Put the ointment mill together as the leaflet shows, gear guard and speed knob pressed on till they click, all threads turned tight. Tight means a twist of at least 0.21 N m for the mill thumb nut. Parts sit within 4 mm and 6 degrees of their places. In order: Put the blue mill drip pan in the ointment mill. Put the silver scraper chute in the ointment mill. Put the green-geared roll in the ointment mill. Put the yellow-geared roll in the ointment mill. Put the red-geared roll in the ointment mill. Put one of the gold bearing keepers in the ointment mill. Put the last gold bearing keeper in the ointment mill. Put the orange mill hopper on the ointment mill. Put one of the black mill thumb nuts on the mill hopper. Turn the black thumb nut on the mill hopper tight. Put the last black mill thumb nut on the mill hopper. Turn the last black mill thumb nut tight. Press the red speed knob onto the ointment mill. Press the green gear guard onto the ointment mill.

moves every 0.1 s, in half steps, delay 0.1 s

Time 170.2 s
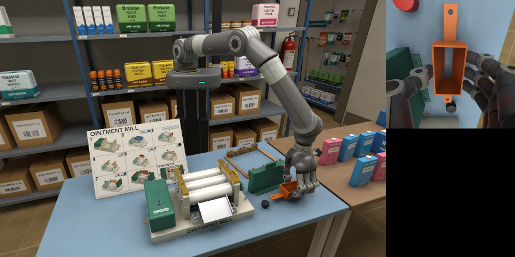C526 R601649422501600498529498404048t500460676i530531678m500532678r470532678e550513476

R456438440
R438422438
R424412458
R416408484
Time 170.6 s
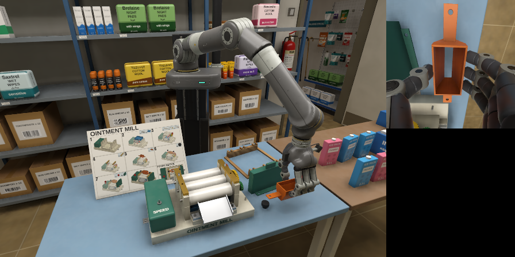C526 R588633411501600498529498404048t500460676i530531678m500532678r470532678e540501472

R410406504e436396504
R406408514e434398514
R402416516502502502500e434406520
R394428516502502502500
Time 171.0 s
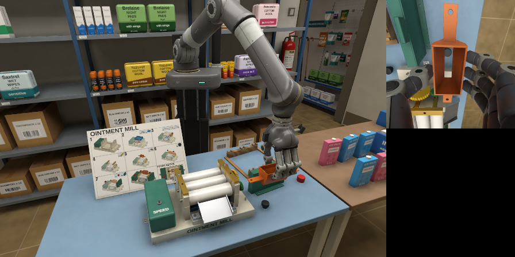C526 R568613413501600497529497404048t500460676i530531678m500532678r470532678e525478475

R384446510
R378464508
R374478510
R372486514
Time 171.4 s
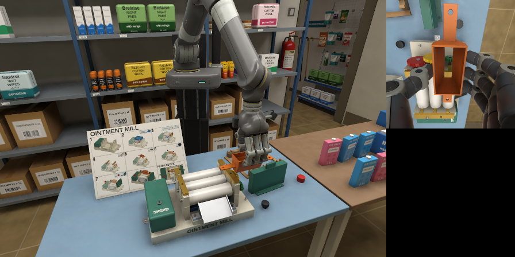C526 R541604415501600497528497404048t500460676i530531678m500532678r470532678e509465479

R372492516
R376500520
R390514520
R412528514
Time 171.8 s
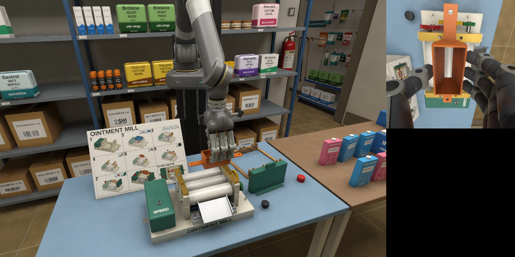C526 R514604419501600497528497404048t500460676i530531678m500532678r470532678e495460482

R448540508
R480542504
R496524502
R500506500
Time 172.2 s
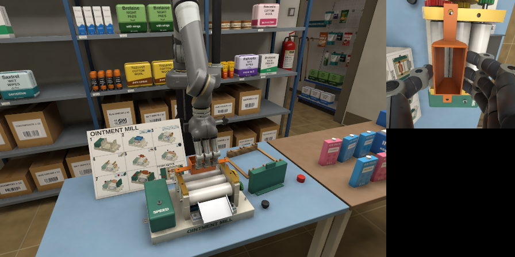C526 R507612421501600498528498404048t500460676i530531678m500532678r470532678e492463479

hold
hold
hold
R502504500498500500500
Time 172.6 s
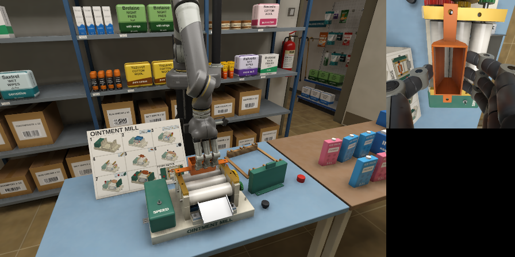C526 R507612421501600498528498404048t500460676i530531678m500532678r470532678e492463479

R502506498
R500508498
R500508498
R500510500
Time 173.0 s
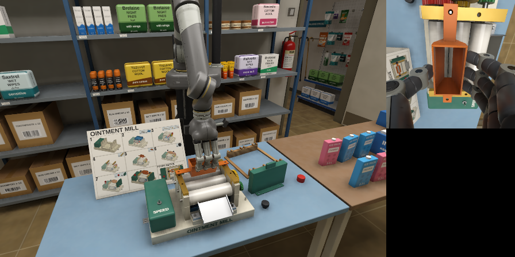C526 R507614420501600497528497404048t500460676i530531678m500532678r470532678e492464478

R500508502
R500508502
R500508500
R498508500
